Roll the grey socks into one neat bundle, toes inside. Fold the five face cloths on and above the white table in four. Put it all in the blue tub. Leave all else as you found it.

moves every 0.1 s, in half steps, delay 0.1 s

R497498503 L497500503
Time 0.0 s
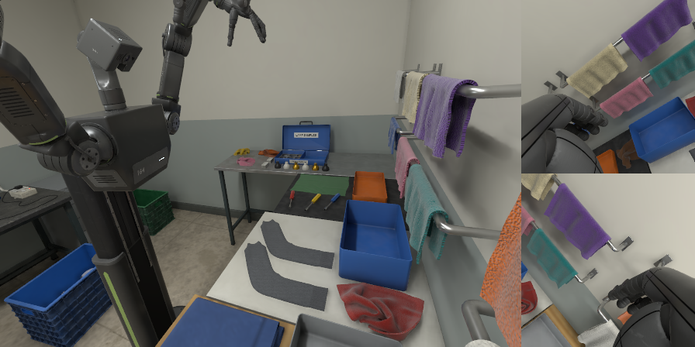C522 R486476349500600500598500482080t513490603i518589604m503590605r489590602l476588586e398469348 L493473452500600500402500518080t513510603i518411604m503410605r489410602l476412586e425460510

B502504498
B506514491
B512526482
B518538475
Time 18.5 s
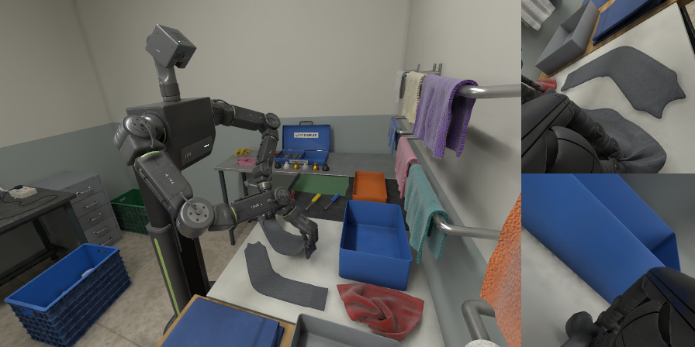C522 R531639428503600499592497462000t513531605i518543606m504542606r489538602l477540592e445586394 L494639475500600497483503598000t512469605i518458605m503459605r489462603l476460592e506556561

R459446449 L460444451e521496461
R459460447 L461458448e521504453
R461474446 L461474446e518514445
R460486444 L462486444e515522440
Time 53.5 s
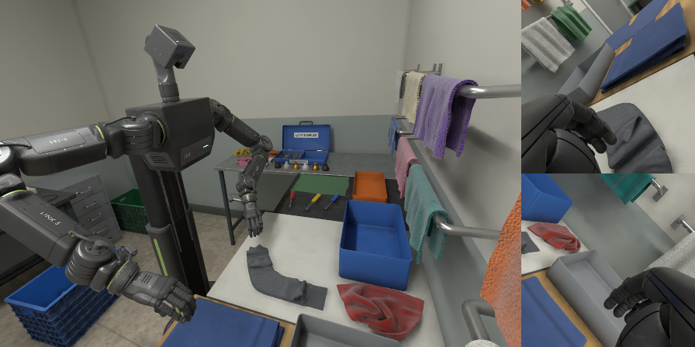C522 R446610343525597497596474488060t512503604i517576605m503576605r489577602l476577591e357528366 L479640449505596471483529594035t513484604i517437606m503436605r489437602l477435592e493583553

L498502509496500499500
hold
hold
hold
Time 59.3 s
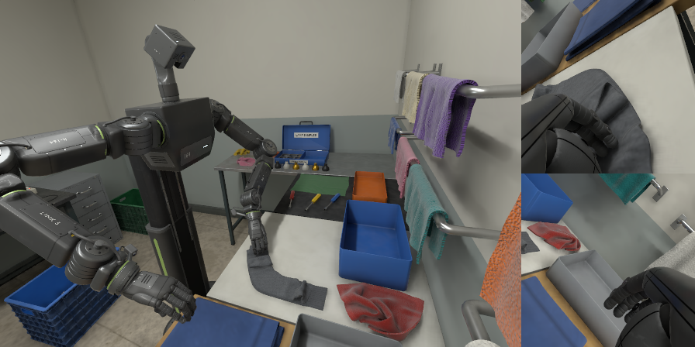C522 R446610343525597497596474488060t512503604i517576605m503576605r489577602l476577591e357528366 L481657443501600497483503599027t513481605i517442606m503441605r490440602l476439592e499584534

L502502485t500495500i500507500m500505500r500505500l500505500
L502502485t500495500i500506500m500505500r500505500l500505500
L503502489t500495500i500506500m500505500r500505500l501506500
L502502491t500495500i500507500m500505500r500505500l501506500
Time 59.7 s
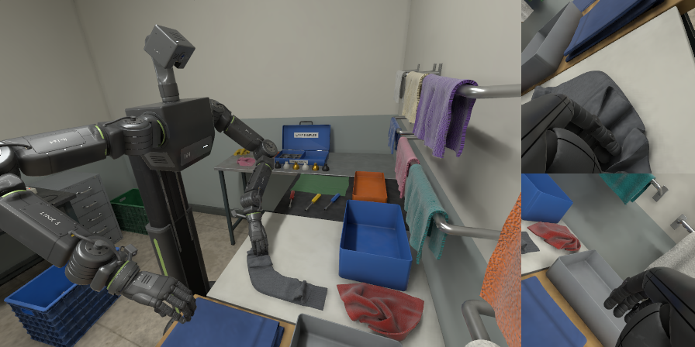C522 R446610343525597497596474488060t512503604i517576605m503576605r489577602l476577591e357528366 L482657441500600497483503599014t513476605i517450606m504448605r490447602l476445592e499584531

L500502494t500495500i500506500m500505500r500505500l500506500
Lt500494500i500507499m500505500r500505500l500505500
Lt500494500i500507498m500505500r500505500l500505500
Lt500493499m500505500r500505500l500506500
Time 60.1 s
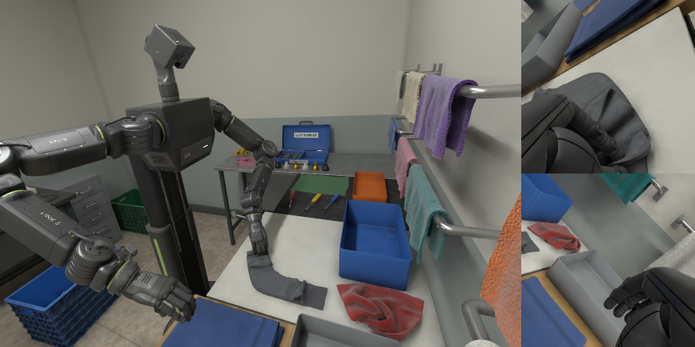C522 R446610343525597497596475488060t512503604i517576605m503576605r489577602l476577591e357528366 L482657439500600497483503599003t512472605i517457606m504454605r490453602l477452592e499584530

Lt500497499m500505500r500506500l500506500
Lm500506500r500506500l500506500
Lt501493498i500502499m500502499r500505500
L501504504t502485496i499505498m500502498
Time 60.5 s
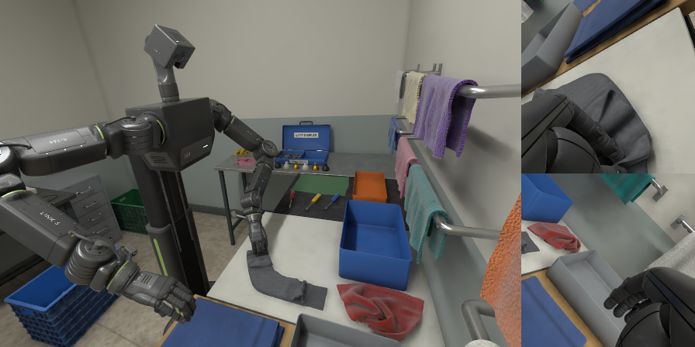C522 R446610343525597497596474487060t512503604i517576605m503576605r489577602l476577591e357528366 L482657439500600497483503599001t512473605i518458605m503459606r489459603l476459592e499584530

Lt502479493i499509497m500503497
Lt503477492i499511496
Lm501505497
Lm501506497
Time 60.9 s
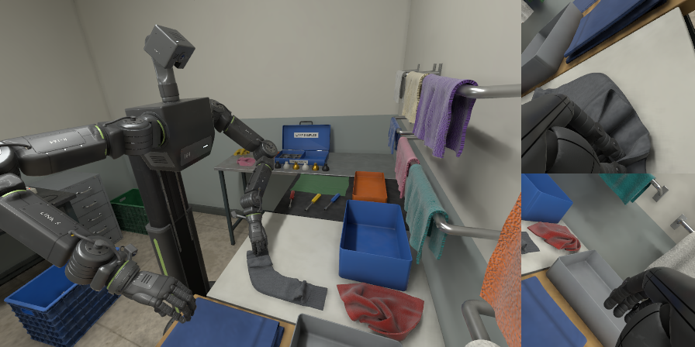C522 R446610343525597497596474488060t512503604i517576605m503576605r489577602l476577591e357528366 L482657439500600497483503599000t512470605i519457606m503457605r489461603l476460592e499584530

Lt502477491i498512495m501507497
L501502502
L501498502504500501500i496511495
L500494500509500502500i494509496e514484482
L499486498515500502500
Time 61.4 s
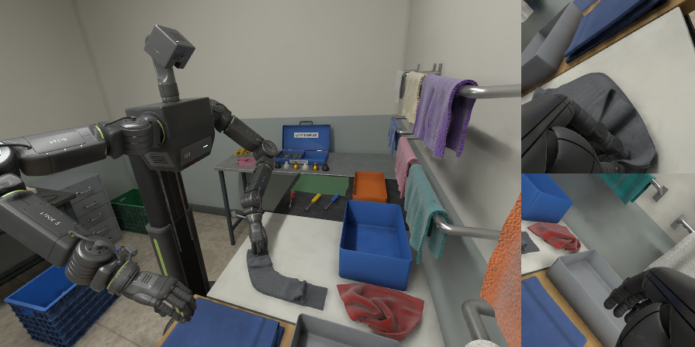C522 R446610343525597497596474488060t512503604i517576605m503576605r489577602l476577591e357528366 L482657439500600497483503599000t512469605i522459605m503457606r489461603l476460592e499584530

L499478496521500503500i498512495
L500472494526500503500
L502472491530500504500
L502470485531500506500
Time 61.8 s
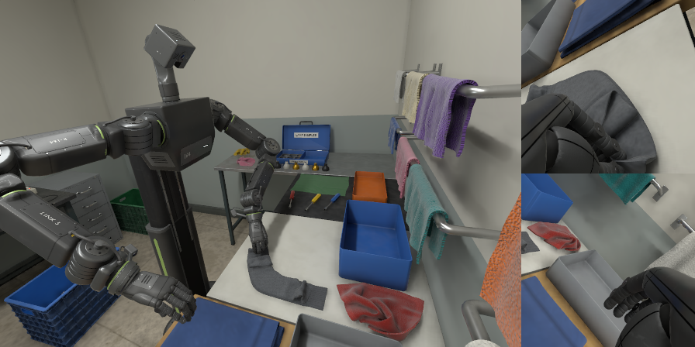C522 R446610343525597497596475488060t512503604i517576605m503576605r489577602l476577591e357528366 L482654439499600507483493598000t510469605i519458605m503456606r489461603l476460592e503580524

L503470479531500506500
L503472474530500504500
L504476470530500504500
L506484467528500505500
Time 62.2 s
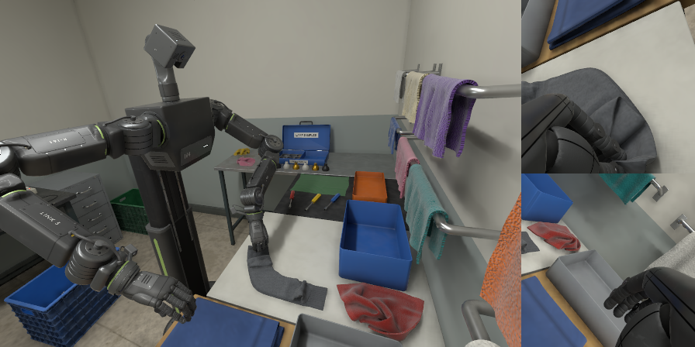C522 R446610343525597497596475488060t512503604i517576605m503576605r489577602l476577591e357528366 L483650436496597524484476596000t510469605i519459605m503456606r489461603l476460592e505574514

L505490465526500503500
L505496464522500504500
L505500464519500503500
L505504464518500504500
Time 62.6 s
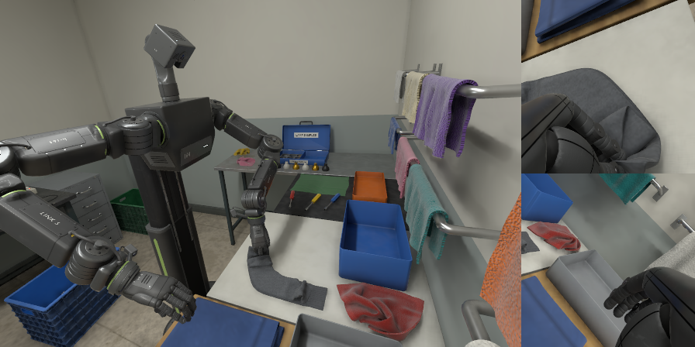C522 R446610342525597497596475488060t512503604i517576605m503576605r489577602l476577591e357528366 L484648431493592538484461591000t510469605i519459605m503456606r489461603l476460592e504572503

L505508465517500502500
L504510470e469510453
L502514477506500500500e470516467
L502518483e472522481
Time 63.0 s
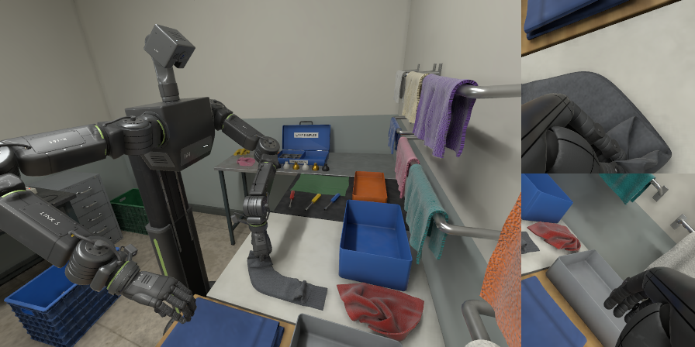C522 R446610342525597497596475488060t512503604i517576605m503576605r489577602l476577591e357528366 L485649425492588547485452587000t510469605i519459605m503456606r489461603l476460592e500572493

L501522489498500501500e475524490
L500522494496500499500e479524497
L499520498e482522501
hold
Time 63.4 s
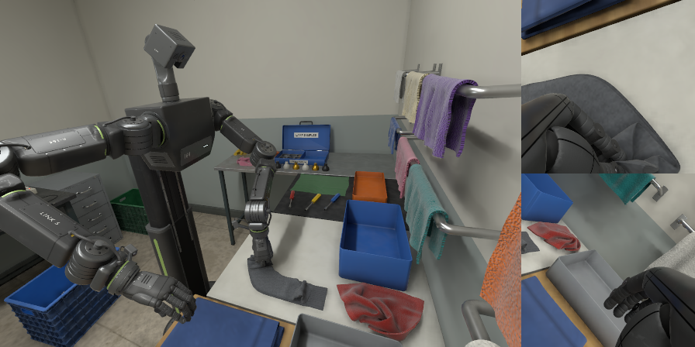C522 R446610343525597497596475488060t512503604i517576605m503576605r489577602l476577591e357528366 L485652422491588548485452586000t510469605i519459605m503457606r489461603l476460592e496575491

hold
hold
hold
L500500500489500499500e498514517
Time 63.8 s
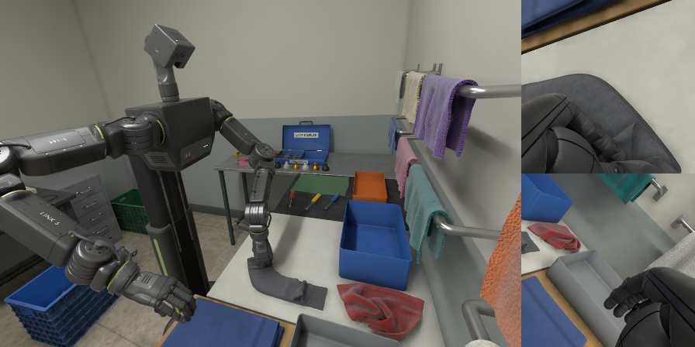C522 R446610343525597497596475488060t512503604i517576605m503576605r489577602l476577591e357528366 L485654422492588547485453587000t510469605i519459605m503456606r489461603l476460592e495577492

L499500498478500496500t503486495i498504498m500502498r499495500l499496500e499524533
L501500496472500495500t503501499i500491501m500491500r499488501l498486501
L501500496467500494500t502512499i499482500m500485499r499481501l499477501
L500500494467500494500t502515500i499482500m500486499r500483500l501482500
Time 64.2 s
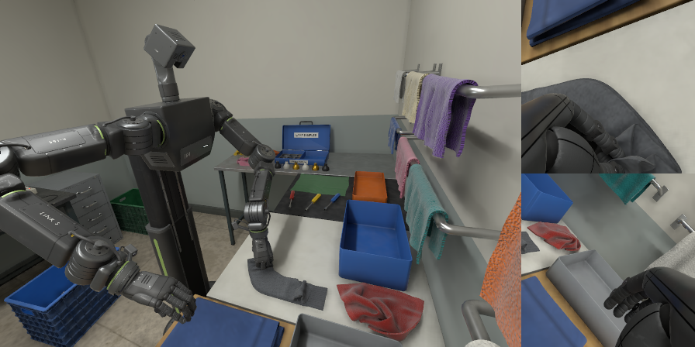C522 R446610343525597497596474488060t512503604i517576605m503576605r489577602l476577591e357528366 L485654421494593537484462591003t511469604i518454606m503452606r489454603l475452593e495580496

L500500494465500495500i499483498m500486499r501489499
L500498492465500495500t500506500i499488498m500490499r501494499l502496499
L502500491465500493500t500501500i500491499
L501498489463500493500i500494500m501496500
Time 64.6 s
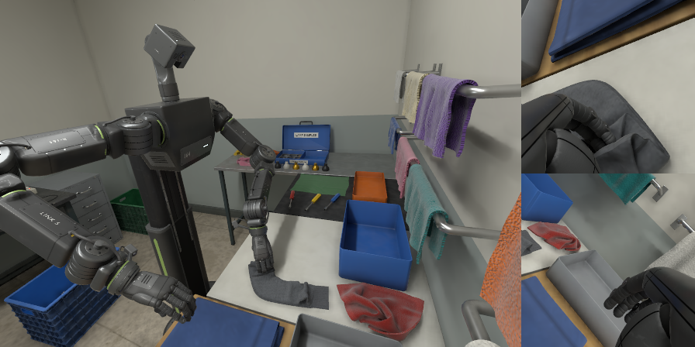C522 R446610343525597497596474488060t512503604i517576605m503576605r489577602l476577591e357528366 L486654419497598519483481597033t512483604i517437604m503436604r489440602l477438592e496582503

L501496487463500493500i500497501m501499501
L501496489463500493500i500500501m500503501
L500494494463500493500i500503501m500505501
L499492498467500494500i500505501
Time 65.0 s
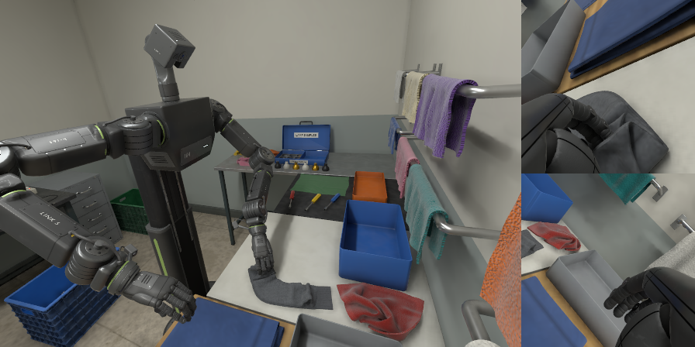C522 R446610343525597497596474488060t512503604i517576605m503576605r489577602l476577591e357528366 L486654416500600499483501599035t512482604i517434605m504436605r489439602l477437592e494586509

L498486501474500497500i500505501m500502500
L499480502481500497500
L501474502482500496500t501494499m500502500r500504500l500503500
L499472504482500496500t501500500m499500500r500501500l500500499
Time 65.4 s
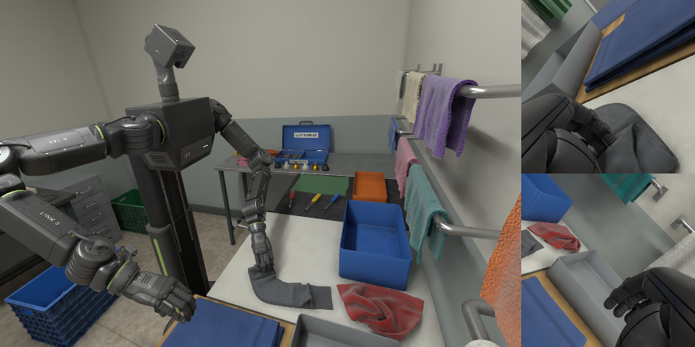C522 R446610343525597497596474488060t512503604i517576605m503576605r489577602l476577591e357528366 L486651415503599485483515597030t512482604i517439606m504439605r489439602l477437592e492589515

L499470504482500496500t500501500r500499500
L498470507482500496500m500499500r500498500l500499500
L497472511483500498500
L496472516483500498500
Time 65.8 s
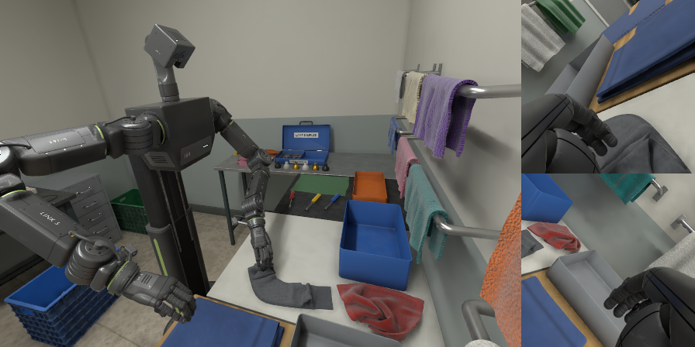C522 R446610343525597497596474488060t512503604i517576605m503576605r489577602l476577591e357528366 L486647415504597475484525595030t513482604i517439606m503439605r489439602l477437592e491591520

L497474519483500498500
L496476524482500496500
L495482528484500496500
L494488531484500496500
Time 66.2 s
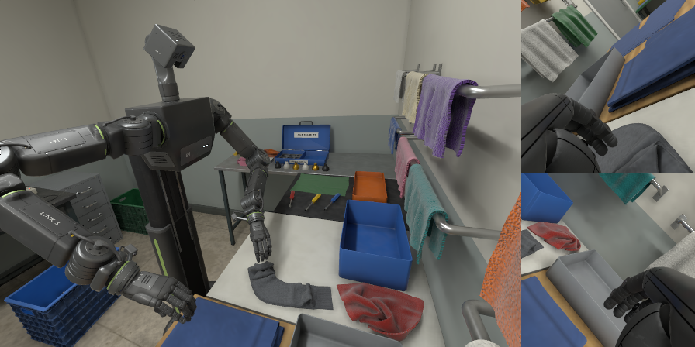C522 R446610343525597497596474488060t512503604i517576605m503576605r489577602l476577591e357528366 L486643418506594467484534593030t513482604i517439606m504439605r489439602l477437592e489593526

L493496535487500497500
L493500537487500497500
L492502541487500499500
L492504546487500499500
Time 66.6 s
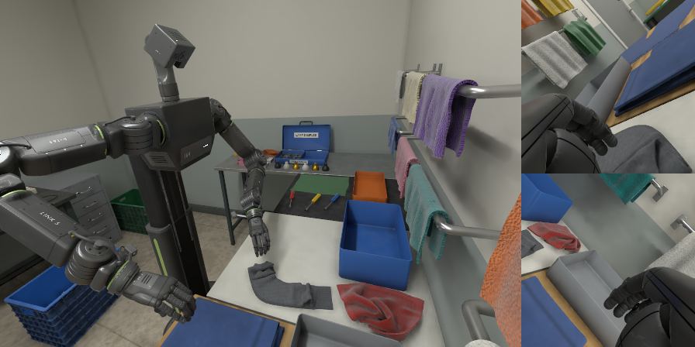C522 R446610343525597497596474488060t512503604i517576605m503576605r489577602l476577591e357528366 L485642423507591460485541590030t513482604i517439606m504439605r489439602l477438592e485595533

L490506548487500499500
L493506537491500498500
L496504522
hold
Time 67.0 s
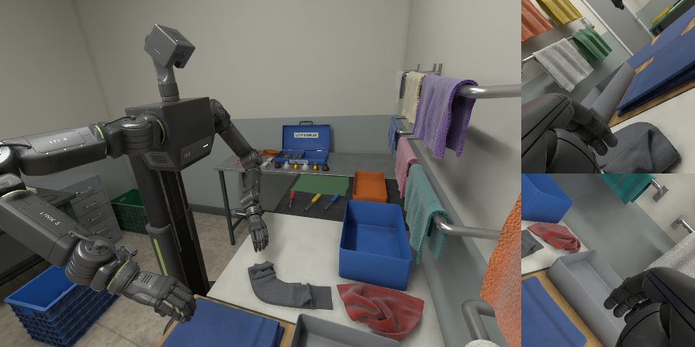C522 R446610343525597497596474488060t512503604i517576605m503576605r489577602l476577591e357528366 L484643429508589454485546587030t513482604i517439606m504439605r489439602l477438592e480596541

hold
hold
L500504500t500506500i500495500m500495500r500494500l500494500
L501508496t500511500i500489500m500489500r500489500l500491500
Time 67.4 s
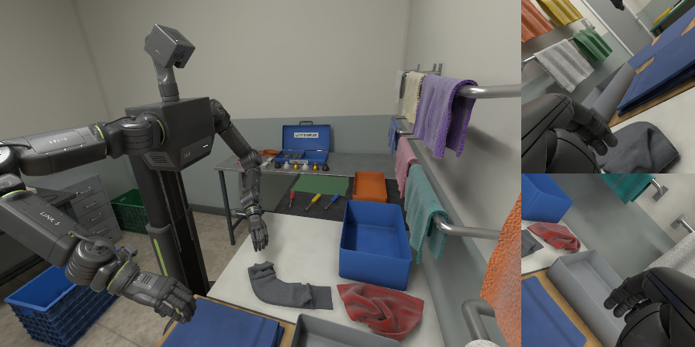C522 R446610342525597497596475488060t512503604i517576605m503576605r489577602l476577591e357528366 L484643429508588454485547587030t513482604i517439606m504439605r489439602l477437592e480596542

L501512489
L502518485498500499500m500494500
L501520481l500497500
L501524481
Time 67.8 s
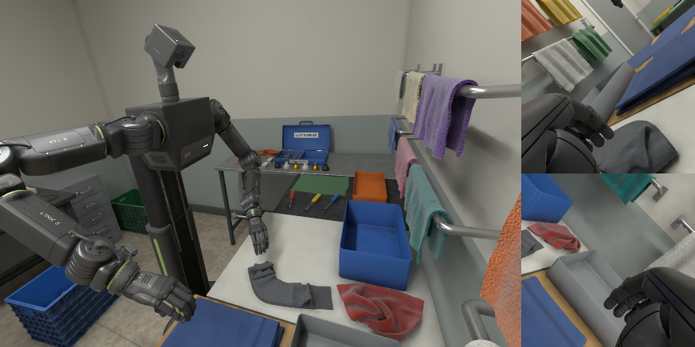C522 R446610343525597497596475488060t512503604i517576605m503576605r489577602l476577591e357528366 L484645427508588454485547587051t513492604i517429606m503429605r489428602l477429592e479597540

L502522483498500501500
L502522485
L502520485
L503520487
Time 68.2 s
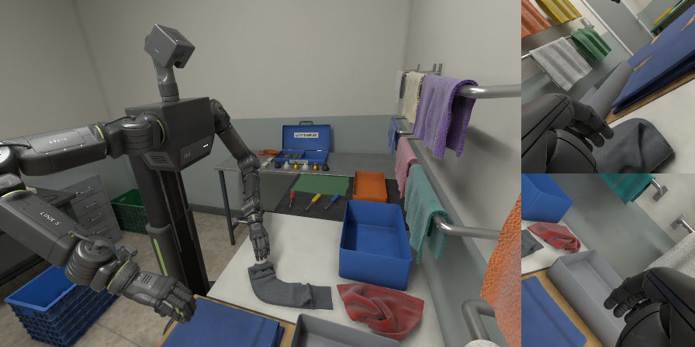C522 R446610343525597497596475488060t512503604i517576605m503576605r489577602l476577591e357528366 L485649424508588453485548587052t513493604i517428606m503428605r489428602l477427592e477599537

L501520489
L501518489
L499514490
L501510489
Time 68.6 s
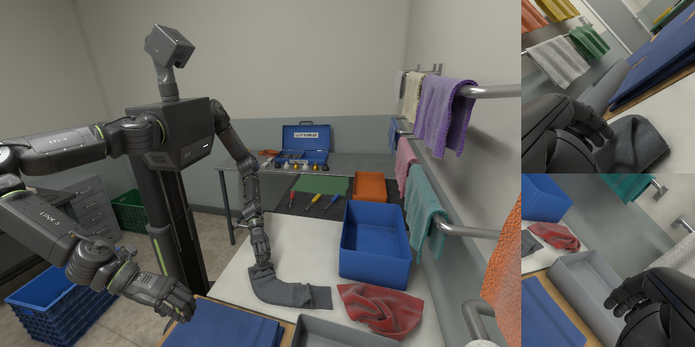C522 R446610343525597497596475488060t512503604i517576605m503576605r489577602l476577591e357528366 L485652422508588453485548587052t513493604i517428606m503428605r489428602l477427592e476600533

L501506489
L503504489499500498500
L501502489
L501502489
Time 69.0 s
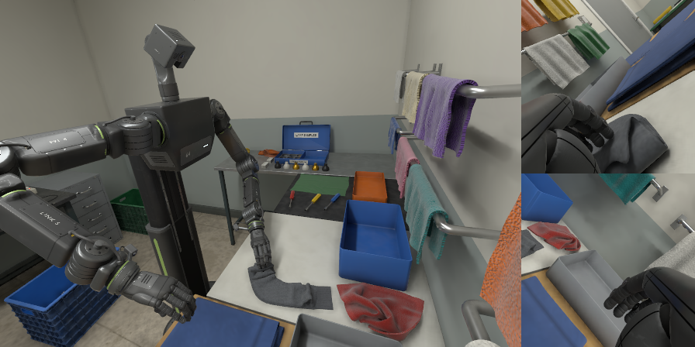C522 R446610343525597497596474488060t512503604i517576605m503576605r489577602l476577591e357528366 L485653420508588453485548587051t513493604i517428606m503428605r489428602l477427592e475601531

L502502491
L500502494
hold
hold
